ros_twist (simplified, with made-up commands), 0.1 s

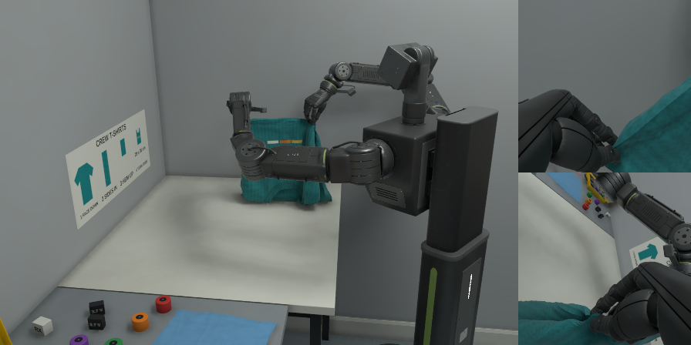R 495 -77 324, 25 6 -97, 0 100 6, 0, tips 12 35 105, 18 45 106, 1 44 106, -11 39 103, -23 40 92. L 696 72 325, 38 -33 -87, -65 58 -50, 0, tips 12 -31 105, 18 -45 106, 1 -43 107, -11 -38 102, -23 -39 92. Base. Camera -674 1262 775, 69 -63 -34, -68 -73 -3

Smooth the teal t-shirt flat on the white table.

right_twist: {linear: {x: -0.063, y: 0.094, z: -0.115}, angular: {x: -0.15, y: 0.09, z: 0.23}}
right_gripper: {position: 0.000}
right_thumb: {thumb_x: 0.000, thumb_y: 0.000, thumb_z: 0.000}
right_index: {index_x: 0.000, index_y: 0.000, index_z: 0.000}
right_middle: {middle_x: 0.000, middle_y: 0.000, middle_z: 0.000}
right_ring: {ring_x: 0.000, ring_y: 0.000, ring_z: 0.000}
right_little: {little_x: 0.000, little_y: 0.000, little_z: 0.000}
left_twist: {linear: {x: -0.064, y: 0.094, z: -0.116}, angular: {x: 0.03, y: 0.05, z: -0.08}}
left_gripper: {position: 0.000}
left_thumb: {thumb_x: 0.000, thumb_y: 0.000, thumb_z: 0.000}
left_index: {index_x: 0.000, index_y: 0.000, index_z: 0.000}
left_middle: {middle_x: 0.000, middle_y: 0.000, middle_z: 0.000}
left_ring: {ring_x: 0.000, ring_y: 0.000, ring_z: 0.000}
left_little: {little_x: 0.000, little_y: 0.000, little_z: 0.000}
cmd_vel: {linear: {x: 0.000, y: 0.000}, angular: {z: 0.00}}
